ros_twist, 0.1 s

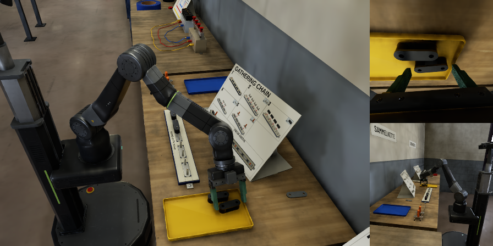R 548 -488 37, 7 -50 -87, 99 14 0, 88. Base. Camera 301 -1015 793, 14 78 -61, 98 -17 0

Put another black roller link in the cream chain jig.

twist: {linear: {x: -0.001, y: 0.000, z: -0.005}, angular: {x: 0.00, y: 0.00, z: 0.00}}
gripper: {position: 0.088}
cmd_vel: {linear: {x: 0.000, y: 0.000}, angular: {z: 0.00}}
